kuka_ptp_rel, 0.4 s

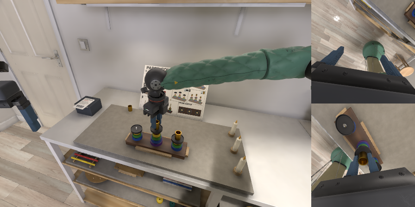R joints 104 33 -104 118 -83 79 -147, 636 -23 160, 0 0 -100, 77 -64 0, 27. L joints 124 81 -98 140 -67 102 -119, 447 364 327, 0 0 -100, 0 -100 0, 110. Torso joints 608. Camera 149 0 587, 83 -3 -55, -4 -100 0

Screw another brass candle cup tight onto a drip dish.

R: PTP_REL {A1 1.97, A2 -0.48, A3 -2.18, A4 -0.05, A5 1.11, A6 -1.69, A7 47.57}
R: GRIP(0.4)
L: PTP_REL {A1 0.05, A2 -0.05, A3 0.03, A4 -0.05, A5 0.08, A6 0.05, A7 0.01}
